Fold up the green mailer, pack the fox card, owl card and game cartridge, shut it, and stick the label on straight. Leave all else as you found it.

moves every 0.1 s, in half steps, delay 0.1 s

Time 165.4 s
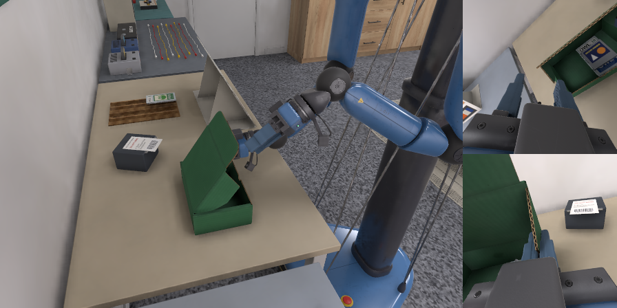C536 R477644456402505479480503598006e590607513 L509609409425564484538561569049e623607404

L428474556465544451500
L432494561475536465500
L442512565485526479500
L458524559491520485500
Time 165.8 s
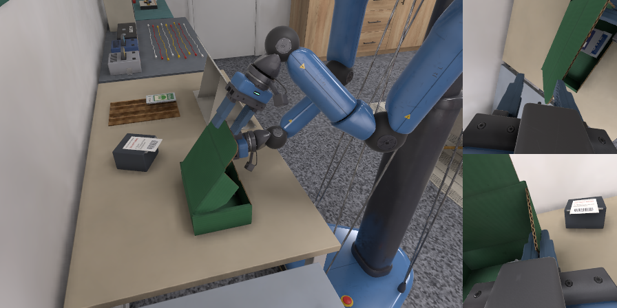C536 R477645456402505479480503598006e591607513 L493604422446583486576555534049e587602413

L480532549493514488500
L511538531498506492500
R501498498 L529544514503502492500
R501496498499500502500 L527554506505500489500
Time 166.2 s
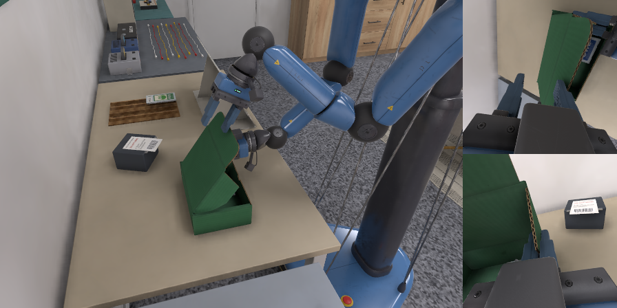C536 R477644456402504480480503598006e590607513 L488611432453587486584549523049e581600418

L516562501505500484500
L499564497506500480500
L484562495506500480500
L472556492505498484500
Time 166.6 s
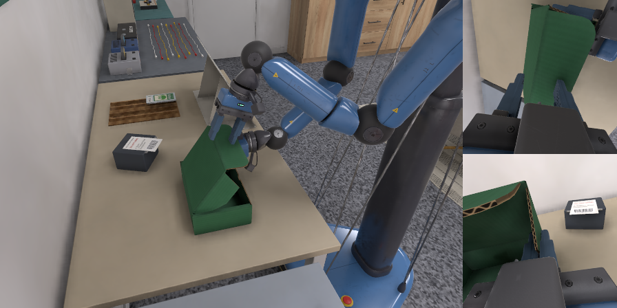C536 R477644456402504480480503598006e590607513 L492622433464593490589538523049e582600417

L470546491504498490500
L484526492
L500500496
L515472502498500506500
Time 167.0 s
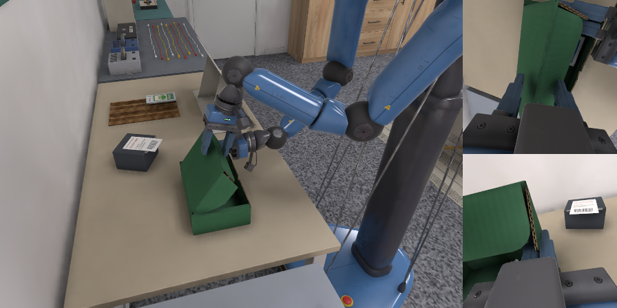C536 R476645456402505480480503598006e590607513 L487631432472596492592529525050e577598416

L512454503497500508500
L484456495497498508500
L467468488498498506500
L477484492
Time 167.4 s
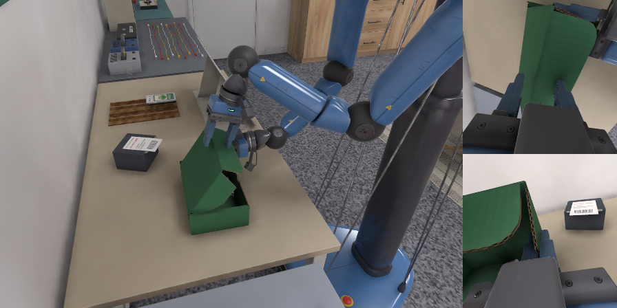C536 R477644456402504480480503598006e590607513 L487623432469594491591533524050e577598417

L492496497
hold
hold
hold
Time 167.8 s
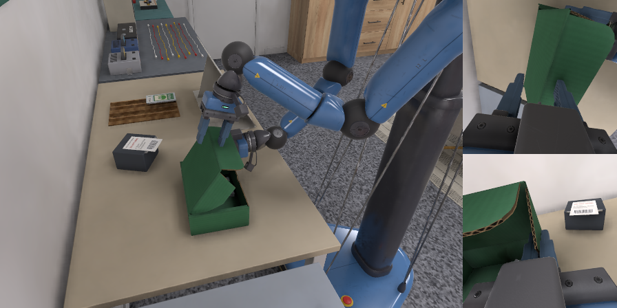C536 R477644456402504480480502598006e590607513 L484621431468594491591534524049e575597417

hold
R503500499497500501518
hold
hold
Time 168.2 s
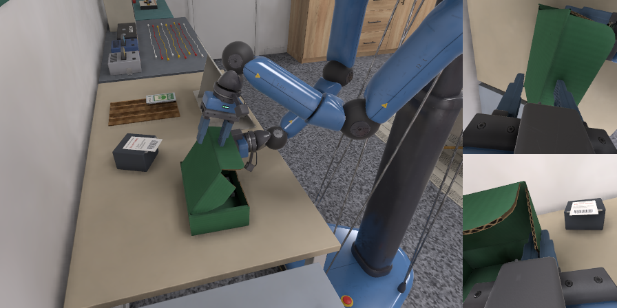C536 R477644456402504480480503598006e590607513 L485621431468594491591534525050e575597417

R502500501
hold
hold
R506500502
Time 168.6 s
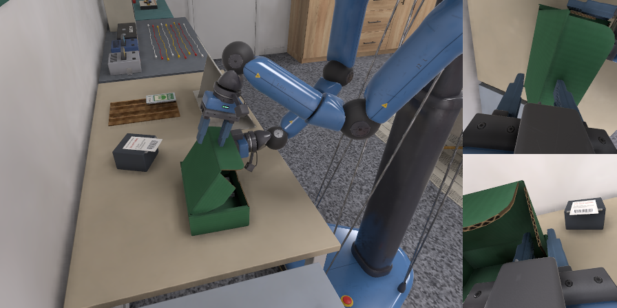C536 R477644456402503480480503598024e590607513 L484621431467594491591534525049e575597417

R543498511
R581496521
R599496527
R592496528501500498475
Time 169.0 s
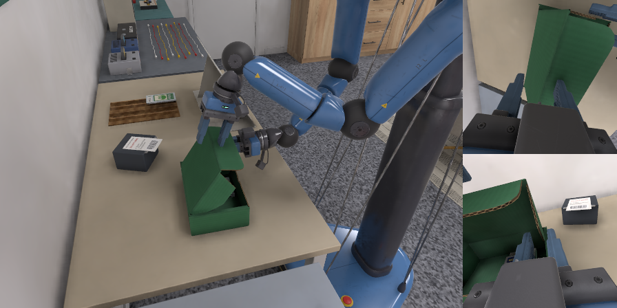C536 R489644459402504480480503598024e596606519 L484621431467594491591534525049e575597417

R550500522505500484500
R508504517508500472500
R489506514510498466500
R487508513510498466500
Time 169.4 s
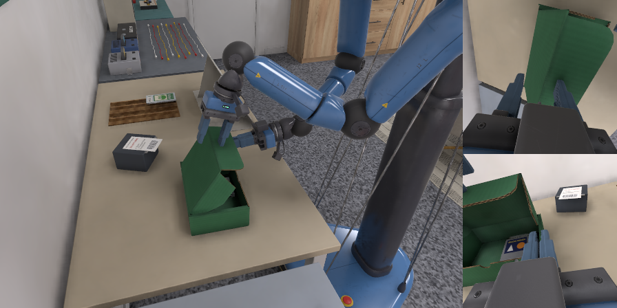C536 R498644464404519480480502598000e604603529 L485621431467594491591534525049e575597417

R487506513509498468500
R487506513506498468500
R487506509505496470500
R478510498500488474500
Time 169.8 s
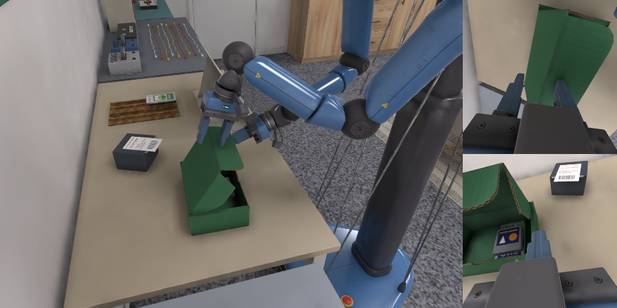C536 R495645467412543480479502598000e608603527 L485621431467594491591534525049e575597417

R468512491492484479500
R463512491487482482500
R466508490488482485500
R479502492
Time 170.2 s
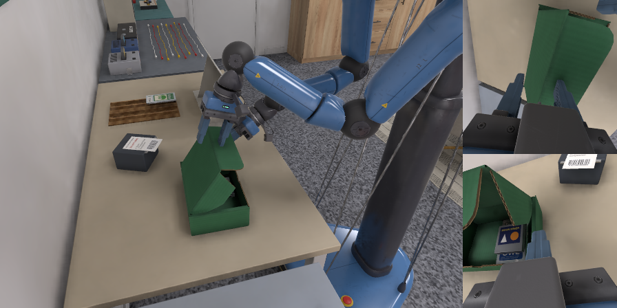C536 R488648465422554468469512594000e605605520 L485621431467594491591534525049e575597417

R496500495498496496500
hold
R502500501500500500500
R499502497
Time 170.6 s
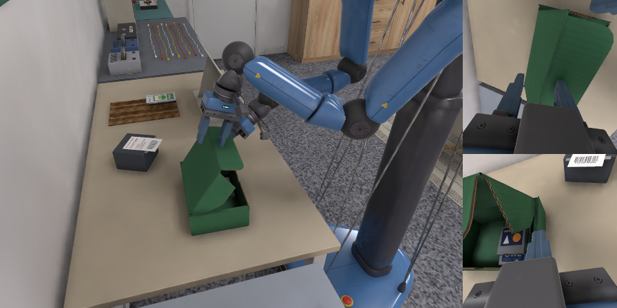C536 R486648465425555464466514593000e603605517 L485621431467594491591534525049e575597417

R493512488
R489520484
R493524488
R498526496
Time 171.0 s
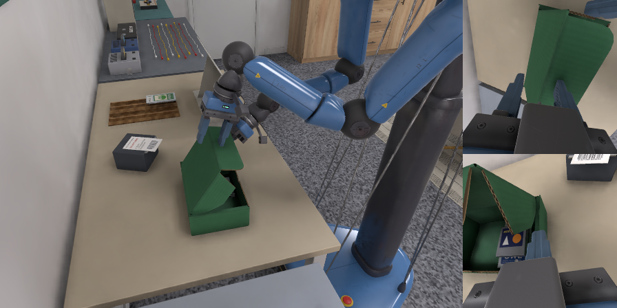C536 R485651462425555464466514593000e601606517 L484621431467594491591534525049e575597417

R500526500
R502530501
R502530501
hold
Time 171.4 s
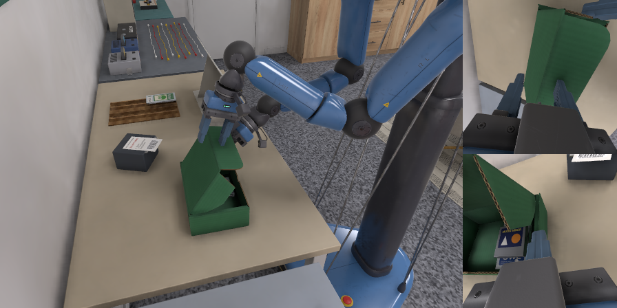C536 R484653462423553464466515593000e600606516 L485621431467594491591534525049e575597417

hold
hold
R502528501
L500506500500502500509
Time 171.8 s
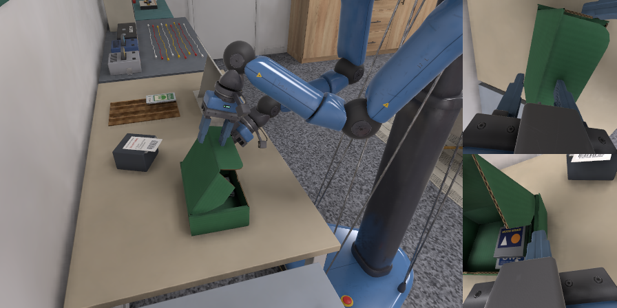C536 R484653462423552463466515593000e600606516 L485621431467594491591534524049e575597417

L520518498500506496500
L537530498502510489500
L527536498504508486500
L510538499505502484500
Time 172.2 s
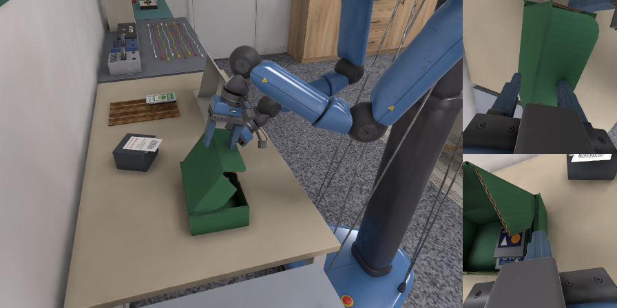C536 R484653462423552463466515593000e600606516 L491625431471596493593530520058e578599416

L501540498504500483500
L498540499502500485500
L497540498499500497500
L497540498498500511503
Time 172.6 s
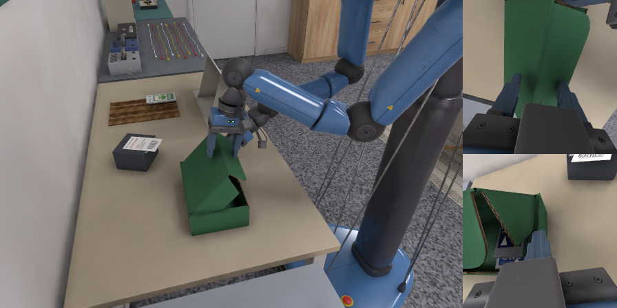C536 R484653462423552463466515593000e600606516 L492633431481598496596519521058e577598415

L494542498496500517500
L488540497496500517500
L482538495496500514495
L482534495497500512500
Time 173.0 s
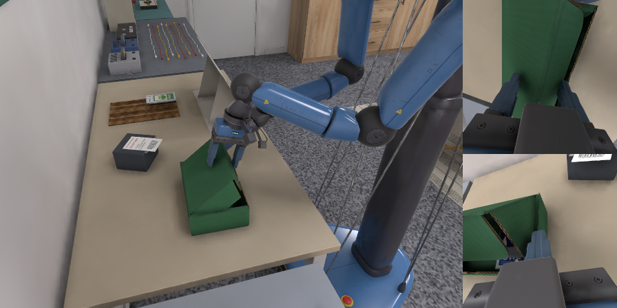C536 R484653462423552463466515593000e600606516 L492641431471596494593530520062e583601415

L485522498
L491512499500500504500
L497516501498500506500
L500520500498500511497
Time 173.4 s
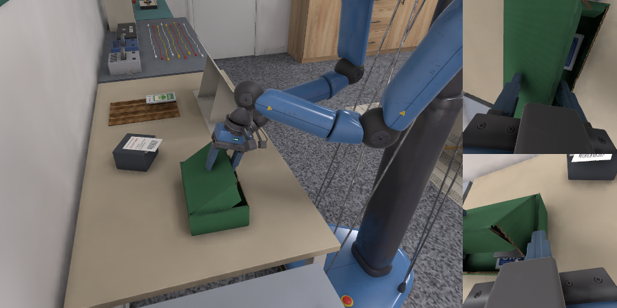C536 R484653462423552463466515593000e600606516 L490644431465593492591536520057e586602414

L502522501
L506520502499500497493
L511516502502500485500
L514512504506500475520
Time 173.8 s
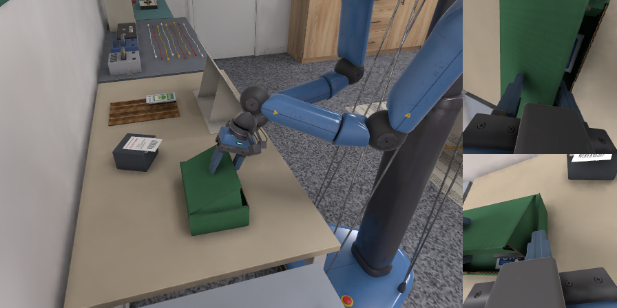C536 R484653462423552463466515593000e600606516 L492647431462592491590538519051e589603414

L520510506507500471500
L525512506507500471500
L523514505507500471500
L518518505506500473500
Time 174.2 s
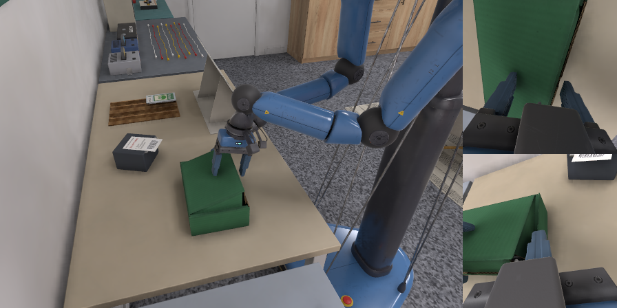C536 R484653462423552463466515593000e600606516 L497649432481598496596520521072e585601414

L515524502504500474500
L511528502503500481500
L506528502503500488500
L502526501
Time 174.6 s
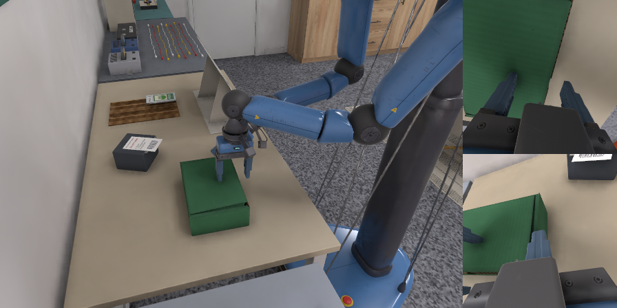C536 R484653462423552463466515593000e600606516 L500654433496600499598504521071e579599415

L498518499
hold
hold
R501514503502500497500
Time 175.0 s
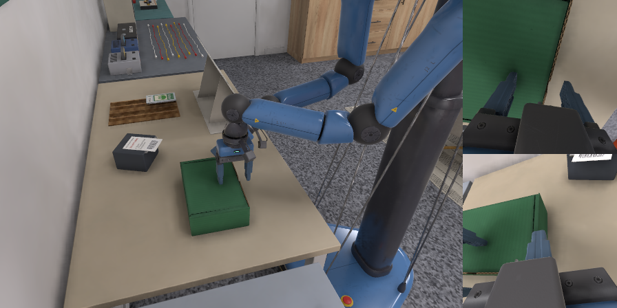C536 R484653462423552463466515593000e600606516 L500656433497600499598503521071e579599415

R501498506500500500528 L498504499499500497460
R506464509 L497482501499500497460
R511428512 L491456499500500500460
R515410514 L468440501502500508500
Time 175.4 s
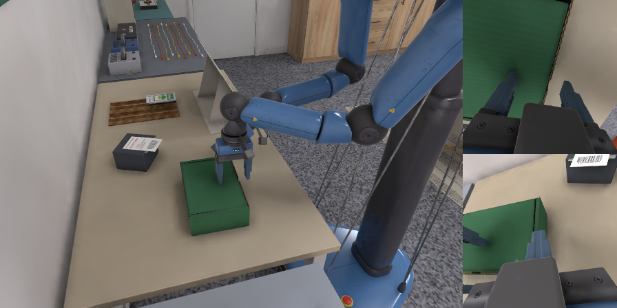C536 R485648463423552463466515593000e602606517 L500653433498600499598502521071e579599415

R512416510496502500500 L445442501503500514500
R489452488475506498500 L428446501502500515460
R461492468453512499500 L423452501501498517460
R447506468444516498500 L422454500503498518470
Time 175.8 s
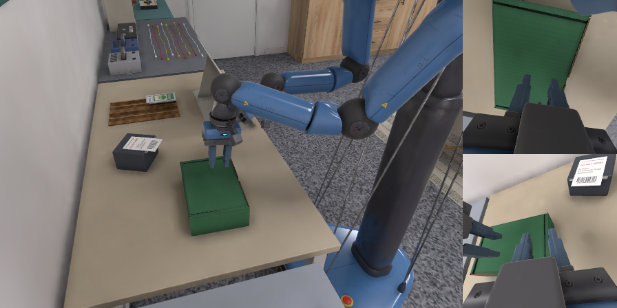C536 R485634462422548459469528591028e605605518 L487640433488599501597512521023e572596416

R446502480443518497500 L429458500502500515500
R449498491443520497500 L458472499501500510500
R450500501446524496500 L490490501
R448500514447526494500 L502498501
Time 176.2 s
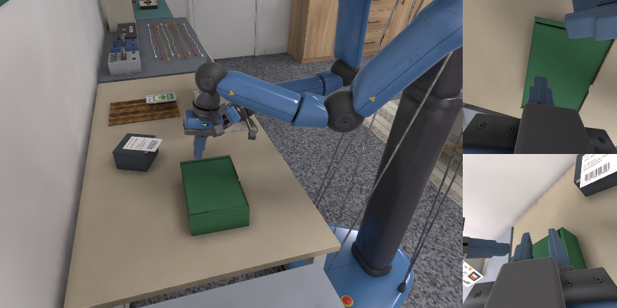C536 R472635459416530454483565574028e597606514 L475633433479598502595520522000e565591416

R447502523447528494500
R448506533448530495500
R450510541451532495500
R452514550454532497500
